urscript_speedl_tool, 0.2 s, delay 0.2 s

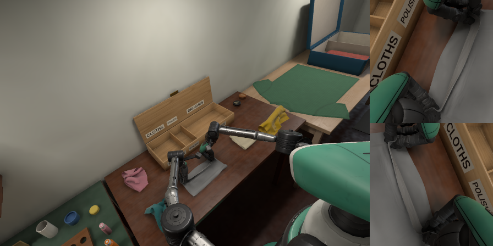R 22 867 672, 38 92 -12, -87 39 28, 0, tips 16 42 124, 23 52 126, 4 51 126, -12 46 122, -27 49 109. L -126 873 554, 5 91 -41, 9 -42 -90, 0, tips 16 -41 125, 18 -52 126, 4 -46 125, -12 -46 122, -28 -49 109. Base. Camera 1692, -10 65 75, 99 15 0

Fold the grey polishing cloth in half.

speedl(in_tool([-0.004, 0.019, -0.009, -0.14, 0.01, 0.00]), a=5) # right
rq_move(255) # right
set_thumb([-0.007, -0.075, 0.025]) # right
set_index([0.004, 0.054, 0.013]) # right
set_middle([-0.002, 0.034, 0.007]) # right
set_ring([0.000, 0.028, 0.000]) # right
set_little([-0.007, 0.031, 0.002]) # right
speedl(in_tool([-0.002, -0.022, -0.012, 0.17, -0.03, -0.01]), a=5) # left
rq_move(255) # left
set_thumb([-0.007, 0.073, 0.020]) # left
set_index([0.005, -0.058, 0.010]) # left
set_middle([-0.001, -0.040, 0.005]) # left
set_ring([0.000, -0.011, 0.000]) # left
set_little([0.002, -0.018, 0.000]) # left
set_base([0.000, 0.000, 0.00])
